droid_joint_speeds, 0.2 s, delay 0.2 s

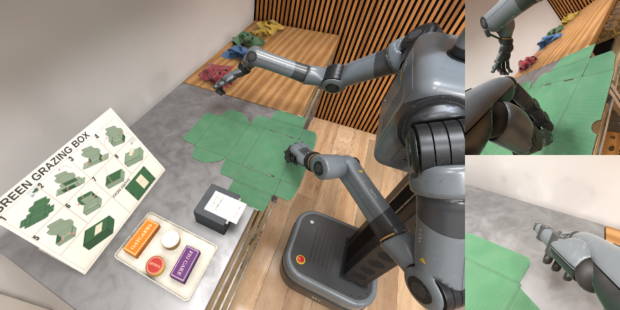R joints 40 18 -5 63 44 -65 11, 724 -194 889, -11 46 -88, 99 8 -8, 0, tips 67 96 79, 27 82 106, 6 86 112, -16 80 106. L joints -27 32 -50 134 -10 -37 11, 324 10 846, 24 -21 -95, -70 64 -32, 0, tips 16 -40 123, 24 -51 125, 6 -50 124, -13 -52 121. Torso joints 692. Base. Camera 266 657 1555, 30 -59 -75, -89 -45 -1

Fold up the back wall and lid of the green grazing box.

[0.00, 0.00, 0.00, 0.00, 0.00, 0.00, 0.00, 1.00, 0.000, 0.000, 0.000, 0.000, 0.000, 0.000, 0.000, 0.000, 0.000, 0.000, 0.000, 0.000, -0.06, -0.10, -0.02, -0.16, -0.10, 0.12, 0.00, 1.00, 0.000, 0.000, 0.000, 0.000, 0.000, 0.000, 0.000, 0.000, 0.000, 0.000, 0.000, 0.000, 0.000, 0.000, 0.000, 0.00]
